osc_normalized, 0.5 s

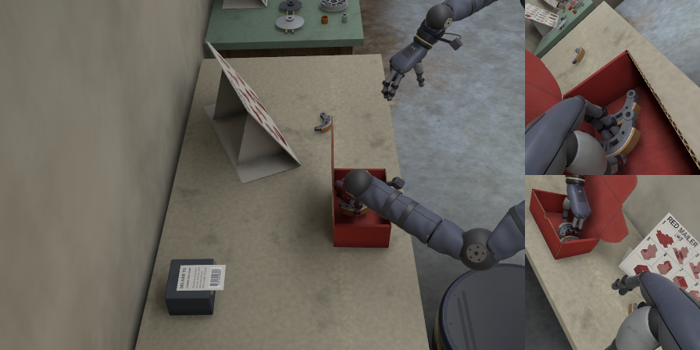R 420 -329 203, 0 0 -100, 87 50 0, 96, tips 15 -12 123, 24 106 124, 6 106 125, -10 40 67, -21 39 59. L 569 -7 39, -1 0 -100, -10 99 1, 23, tips 14 -28 124, 23 -66 125, 6 -65 125, -10 -43 56, -22 -42 51. Base. Camera 662 1127 1251, 10 -72 -69, -100 -7 -7

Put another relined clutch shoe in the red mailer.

[0.000, 0.000, 0.000, 0.000, 0.000, 0.000, -1.00, 0.000, 0.000, 0.000, 0.000, 0.000, 0.000, 0.000, 0.000, 0.000, 0.000, 0.000, 0.000, 0.000, 0.000, 0.000, 0.001, -0.001, -0.101, 0.000, 0.000, 0.000, 0.84, 0.000, 0.000, 0.000, 0.000, 0.000, 0.000, 0.000, 0.000, 0.000, 0.000, 0.000, 0.000, 0.000, 0.000, 0.000, 0.000, 0.000, 0.000]
